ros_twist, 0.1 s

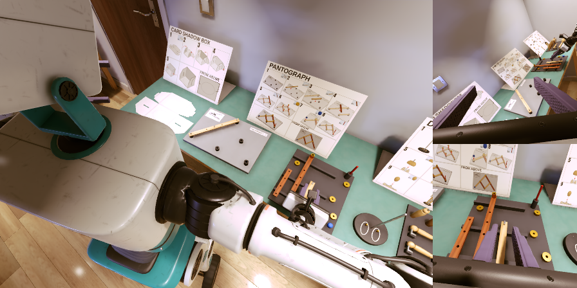R 328 -514 79, 78 -24 -58, -29 -96 0, 32. L 355 251 393, 49 -85 -19, -85 -42 -32, 128. Base. Camera -57 -305 835, 52 22 -82, 32 -95 -4

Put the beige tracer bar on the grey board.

right_twist: {linear: {x: 0.052, y: -0.016, z: -0.090}, angular: {x: 0.00, y: 0.00, z: 0.00}}
right_gripper: {position: 0.032}
left_twist: {linear: {x: 0.000, y: 0.000, z: 0.000}, angular: {x: 0.00, y: 0.00, z: 0.00}}
left_gripper: {position: 0.128}
cmd_vel: {linear: {x: 0.000, y: 0.000}, angular: {z: 0.00}}
